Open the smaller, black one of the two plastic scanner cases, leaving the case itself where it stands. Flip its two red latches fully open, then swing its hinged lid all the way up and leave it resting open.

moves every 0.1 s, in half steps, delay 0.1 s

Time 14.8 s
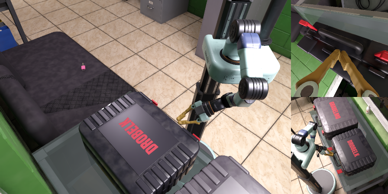C548 R545700399417556494528532409000e593624376

hold
R500500500
R498502499499500502500
R485510499499500504500
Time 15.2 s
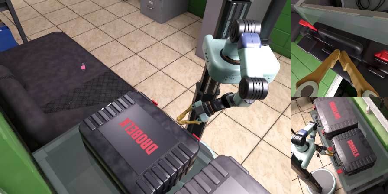C548 R545700399417556494528532409000e593624376

R473518498496500505500
R467520498494500506500
R468518496494500506500
R473516498
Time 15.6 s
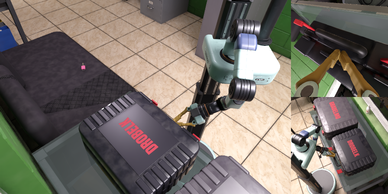C548 R540704398415552493526530408000e586628378

R482510498
R490494499
R496478499499500502500
R498464499
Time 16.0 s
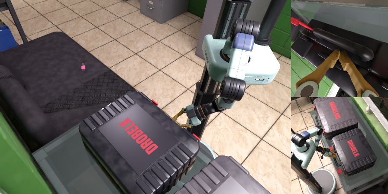C548 R536704398414551492526529408000e579629381

R499452497501502503500
R495434496503504503500
R492420493503506503500
R485408489503506505500
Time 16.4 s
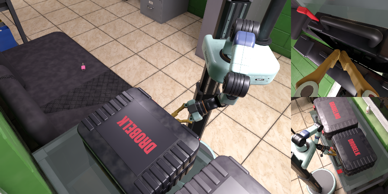C548 R535693397414551495524531408000e579621377

R480400485503506505500
R473398479503506505500
R468400475503504505500
R462404468499500504500
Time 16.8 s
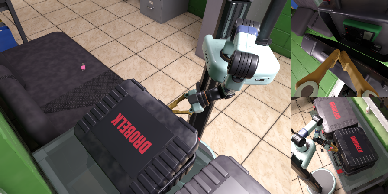C548 R531672393413550500519533408000e576599375

R457406465497496503500
R452410459494492500500
R449414456490488499500
R446416453487484500500
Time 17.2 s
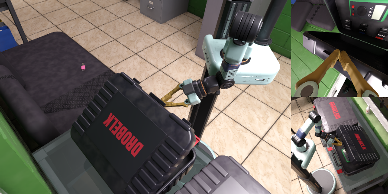C548 R522653386414551495523530408000e572575385

R445420450485482499500
R440426446485482499500
R437430443487484500500
R433436440491488503500
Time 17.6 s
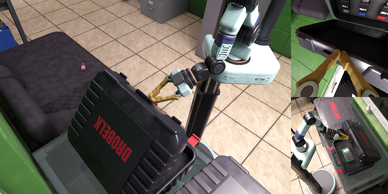C548 R510637375416551480535521409000e572561400

R432440439491490503500
R428448436491492503500
R427456434492494506500
R427466434491494508500
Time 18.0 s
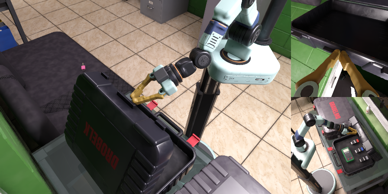C548 R495625362417548471541516410000e570559404

R426472436489496507500
R432480439489496509500
R439488444488494511500
R447494451488494511500
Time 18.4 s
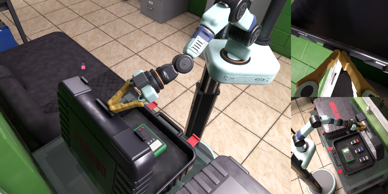C548 R480619349415540465543512411000e563567399

R453496457487494508500
R460498462487492508500
R465502467489492509500
R471504472492494506500
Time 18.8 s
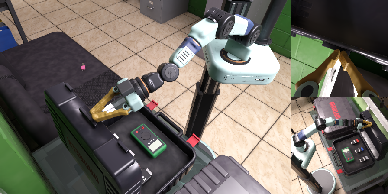C548 R470617340415531457547508412000e557578395

R478506478494496504500
R489506488
R497504495
R501502498498500499500
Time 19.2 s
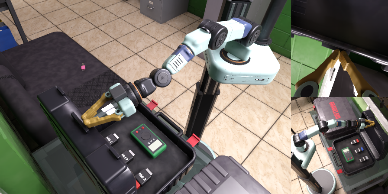C548 R466618337415527454549506413000e554586394

hold
hold
R520500515504500493500
R546500534509500486540
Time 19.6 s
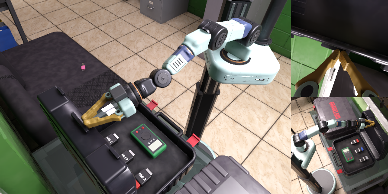C548 R466618337415528454549506413000e554587394

R568502550511502480540
R582506559511502478540
R587510560511502478540
R586514558510502482540
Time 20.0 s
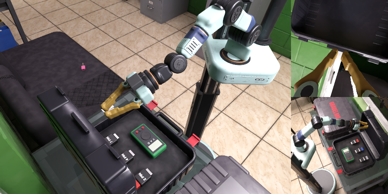C548 R481618347420542457549506413023e561570399

R571514547506500487540
R554512535504500495540
R529508520503500499535
hold
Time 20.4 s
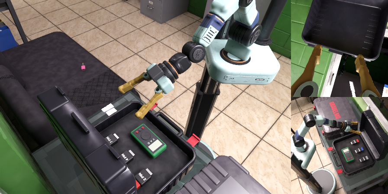C548 R495620356423549459549506413099e569559405

hold
R500502500
hold
hold
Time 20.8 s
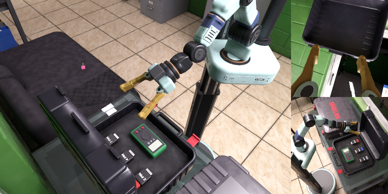C548 R495621356423549460549506413100e570559406

hold
hold
hold
hold
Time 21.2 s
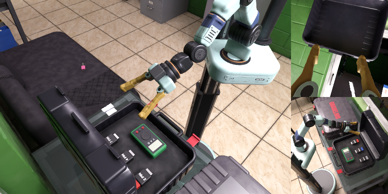C548 R495621357423549460549506413100e570559406

hold
hold
hold
hold
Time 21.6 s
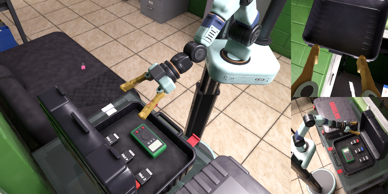C548 R495621357423549460549506413100e570559406

done
